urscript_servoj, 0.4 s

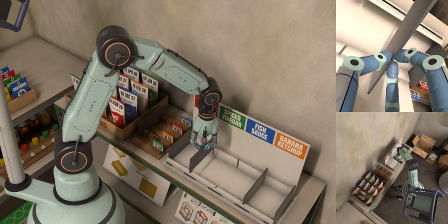R joints 57 18 109 9 50 -132, 245 -371 163, 0 2 -100, 34 94 2, 6, tips 0 -8 146, 10 7 145, -10 7 146. Torso joints 284. Base. Camera -719 -572 1146, 72 26 -64, 33 -94 -1
servoj([0.9862, 0.3108, 1.9050, 0.1528, 0.8731, -2.3031])
rq_move(245)
set_thumb([0.000, -0.008, 0.146])
set_index([0.010, 0.007, 0.145])
set_middle([-0.010, 0.007, 0.146])
set_torso([0.284])
set_base([0.000, 0.000, 0.0000])

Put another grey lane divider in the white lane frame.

servoj([1.0707, 0.4935, 1.6563, 0.1423, 0.9437, -2.3725])
rq_move(255)
set_thumb([0.000, 0.003, 0.140])
set_index([0.008, -0.001, 0.143])
set_middle([-0.008, 0.000, 0.143])
set_base([0.000, 0.000, -0.0001])
